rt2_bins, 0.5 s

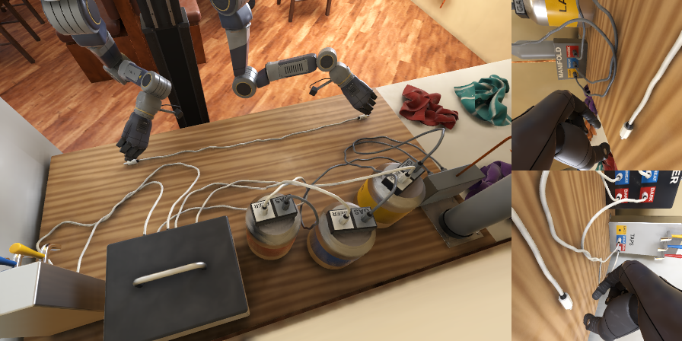R 310 -212 61, -1 -74 -67, 100 -4 2, 12, tips 15 27 125, 15 66 125, 6 44 74, -10 40 66, -21 39 60. L 344 634 60, 1 74 -67, -100 0 -2, 13, tips 15 -28 124, 15 -67 125, 7 -44 74, -10 -40 66, -21 -39 60. Base. Camera 883 49 736, -50 15 -85, 28 96 0

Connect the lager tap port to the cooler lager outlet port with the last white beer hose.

0 127 127 113 129 130 132 221 128 128 128 128 128 128 128 128 128 128 128 128 128 128 128 128 131 114 129 127 128 221 128 128 128 128 128 128 128 128 128 128 128 128 128 128 128 128 128 128
